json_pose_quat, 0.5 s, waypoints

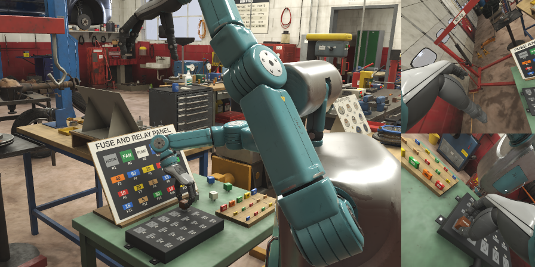R 454 -376 71, -1 1 -100, -86 51 1, 22, tips 16 29 124, 24 65 125, 6 65 125. L 454 -18 609, 10 0 -100, -100 0 -10, 96, tips 15 12 123, 21 -106 124, 4 -106 125. Base. Camera 171 824 639, 18 -95 -25, -98 -19 2
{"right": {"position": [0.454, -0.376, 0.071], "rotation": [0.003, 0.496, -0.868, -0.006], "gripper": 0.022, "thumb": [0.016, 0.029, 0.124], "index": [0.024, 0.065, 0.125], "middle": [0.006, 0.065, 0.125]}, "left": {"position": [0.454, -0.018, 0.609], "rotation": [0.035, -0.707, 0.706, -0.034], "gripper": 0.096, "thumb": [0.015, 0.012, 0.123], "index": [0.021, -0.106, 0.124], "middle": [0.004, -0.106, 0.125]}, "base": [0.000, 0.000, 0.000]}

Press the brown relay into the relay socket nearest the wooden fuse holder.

{"right": {"position": [0.452, -0.375, 0.050], "rotation": [0.005, 0.495, -0.869, -0.006], "gripper": 0.007, "thumb": [0.019, 0.063, 0.109], "index": [0.022, 0.049, 0.119], "middle": [0.006, 0.049, 0.117]}, "left": {"position": [0.454, -0.019, 0.608]}}
